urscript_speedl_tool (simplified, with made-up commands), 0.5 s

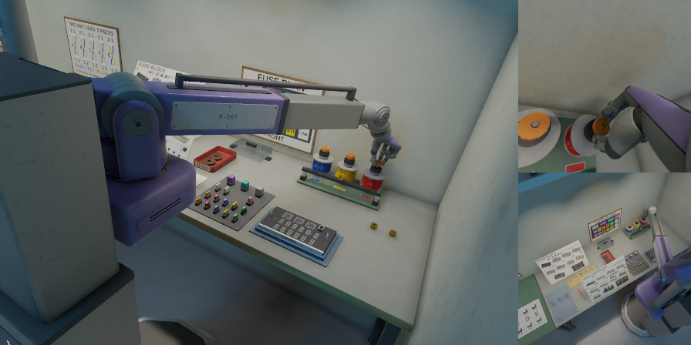R 486 522 1072, -1 100 0, 86 0 51, 24, tips 14 24 122, 24 62 123, 6 63 122, -8 28 64, -17 31 56. Base. Camera 656, 5 49 87, 100 -10 0

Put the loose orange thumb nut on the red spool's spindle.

speedl(in_tool([-0.003, 0.001, -0.001, 0.00, 0.00, 0.85]), a=5)
rq_move(231)
set_thumb([0.003, 0.012, -0.004])
set_index([0.000, -0.004, -0.002])
set_middle([-0.001, -0.004, -0.002])
set_ring([0.000, 0.000, 0.000])
set_little([0.000, 0.000, 0.000])
set_base([0.000, 0.000, 0.000])
